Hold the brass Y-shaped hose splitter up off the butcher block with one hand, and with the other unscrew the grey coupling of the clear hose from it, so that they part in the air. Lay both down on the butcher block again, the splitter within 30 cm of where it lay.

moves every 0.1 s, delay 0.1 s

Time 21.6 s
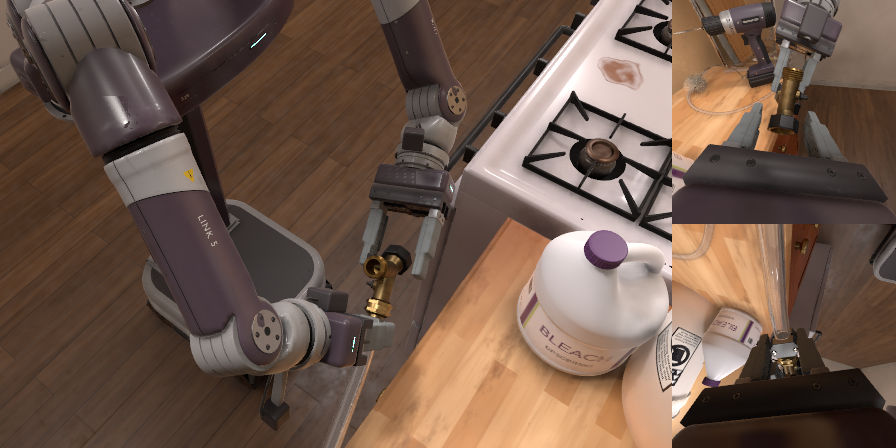C556 R512669321556574538419539542037e449584347 L518662336473534410412528537043e504597431

L499499501500500500490
L499499502500500500490
L499499502500500500490
hold
hold
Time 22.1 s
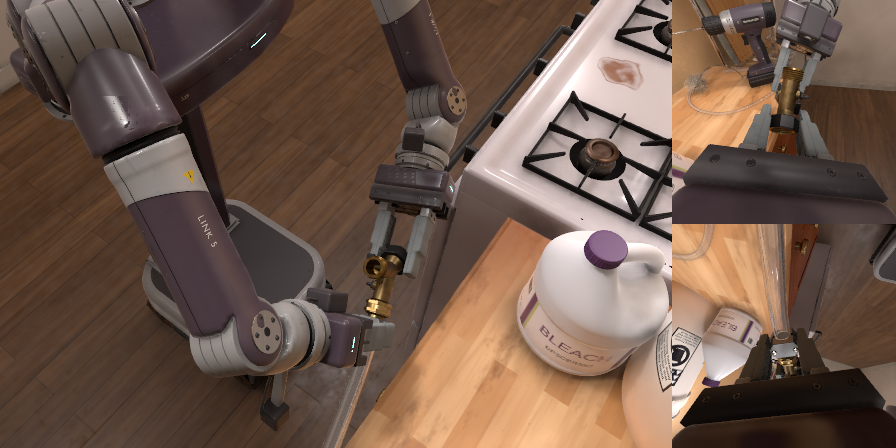C556 R512669321555574538418539542037e449584346 L518662336473534410412528537037e504597431

hold
R500498502500500500500
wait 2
R500498501500501498500
R500498501499501495500
R500497502497503491500
R500497502497505488500 L500499502500499501500
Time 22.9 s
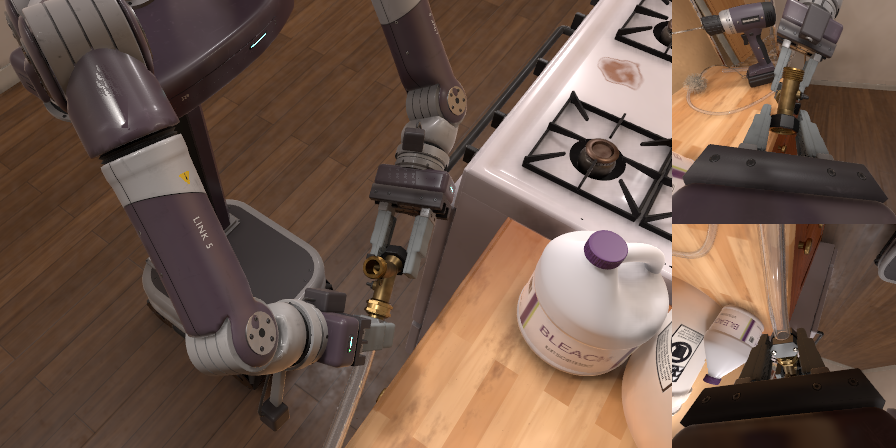C556 R512669321559572536421544542037e449584346 L518662336473534410412528537037e504597431

R500497502496505486500 L499498502501497505500
R499498502496505485500 L498499502504495512500
R499498502496505484500 L497499502507491523500
R500498502495505484500 L497499502510487533500
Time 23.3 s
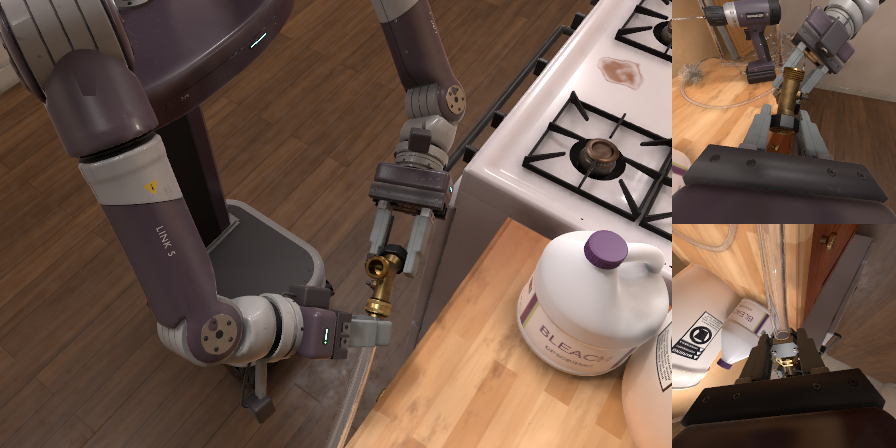C556 R512669321576559526436562546037e445582347 L517662336473535410407515534037e504596431

R500498502495505484500 L496498502512484540500
R500497503495505484500 L496497502514482544500
R500498503496504485500 L496497501514482546500
R500498503496504486500 L496496501514482546500
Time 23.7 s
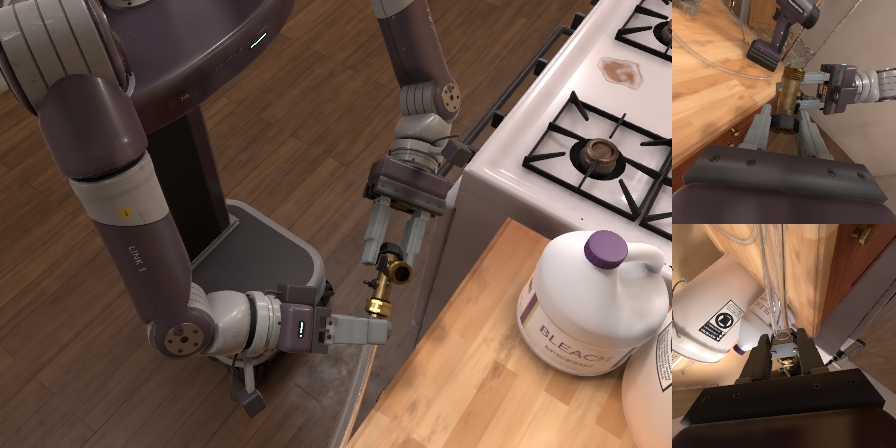C556 R513668320590541514457578545037e443584345 L516662337473536410412453508037e504593430

R500498503497503490500 L497496500514482545500
R500498502498501494500 L498495500513482545500
R500498503 L498494500513482545500
R500498503499499498500 L498494499514483546500
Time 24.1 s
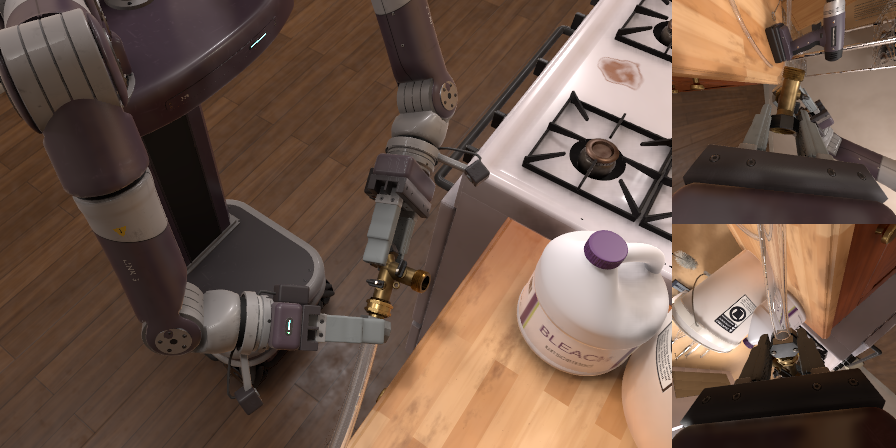C556 R513668320595530509469584544037e443588344 L515661337473536411463410475036e504590429

L499494499514483546500
L500494499514483545500
L501494498514483545500
L502494498514483546500
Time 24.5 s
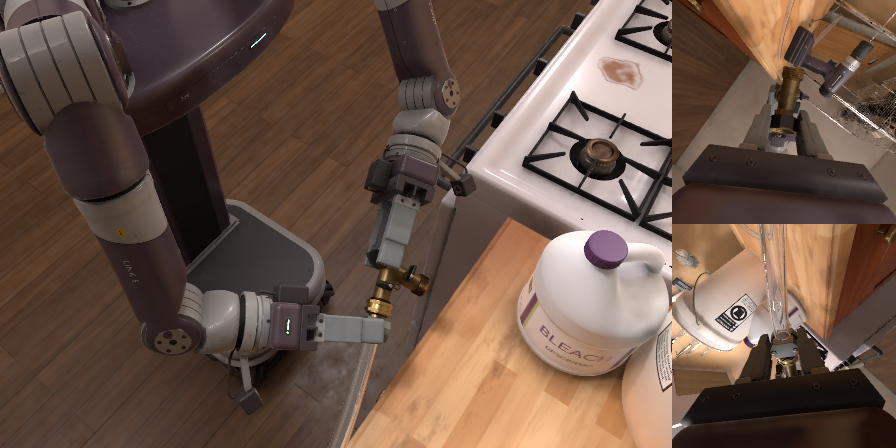C556 R513668320595530508470585544037e443588343 L515659336472536411534417456036e505588428

L502495498514482546500
L503496498514482545500
L503497499513483545500
L504497499513483545500
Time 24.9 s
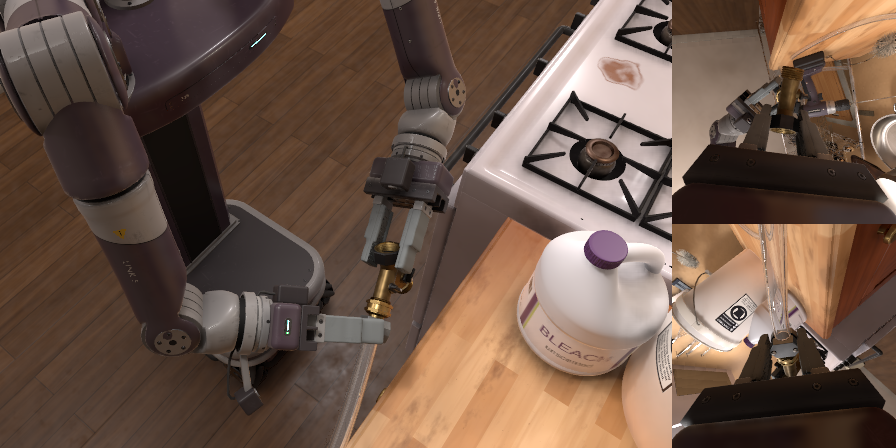C556 R513668320595530508470585544037e443588343 L516658335471536411587470460036e506587427

L504498499514482546500
L504499499514482545500
L504500499513484542500
R500498503 L503500500512486538500
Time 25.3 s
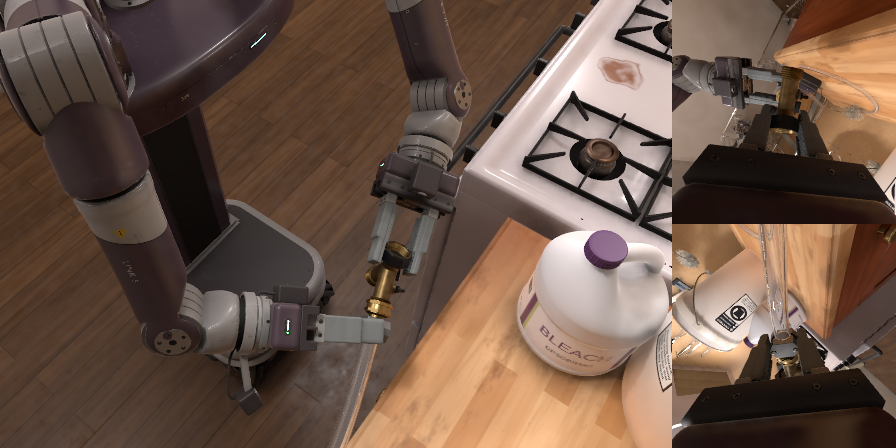C556 R513668320595530508470585544037e443588343 L518658335471534411591539486036e507587426

L502500500508489528500
L501499500505493517500
L500499500502497508500
hold
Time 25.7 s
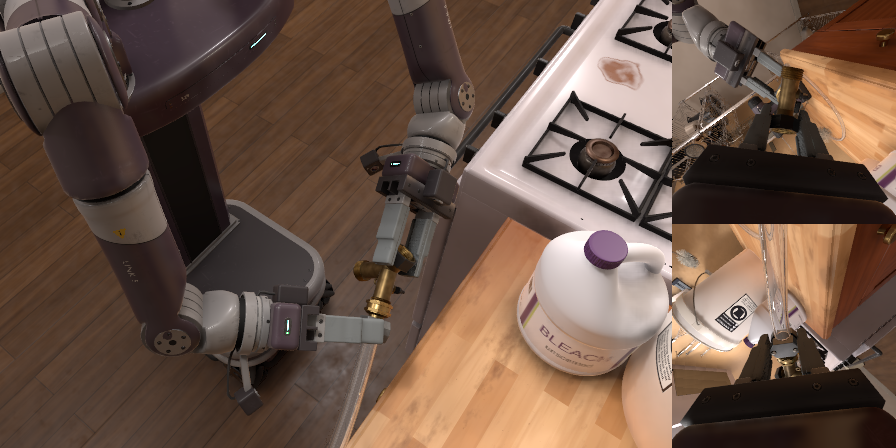C556 R513668320595530508470585543037e443588343 L519658335471534411572570504036e508588426

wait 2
L499498501
L500498502
L500497504
L501496506
R500498502500500500500 L502496507
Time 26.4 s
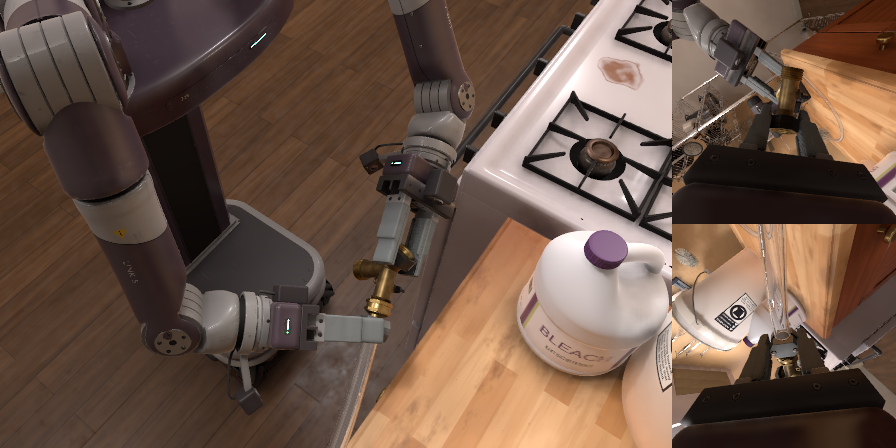C556 R513668320595530509470585543037e443588343 L519658335471534410571570504036e509587426

L502496508
L502495509
L503495509
L504495509
